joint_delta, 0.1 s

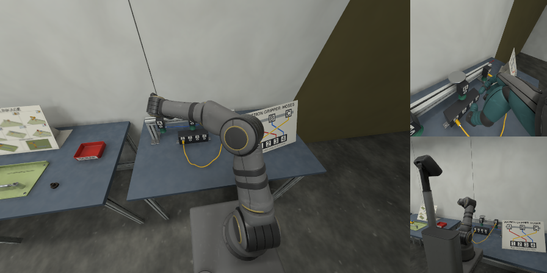R joints 1 35 51 82 108 -75 -34, 569 204 330, 48 25 -84, 33 -94 -9, 15, tips 14 20 91, 14 59 92, 5 37 62. Torso joints 592. Base. Head -9 49. Camera 17 148 782, 65 -10 -75, -15 -99 0

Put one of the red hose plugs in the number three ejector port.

R577479549552502580409499t500500500i500500500m500500500 B500500500
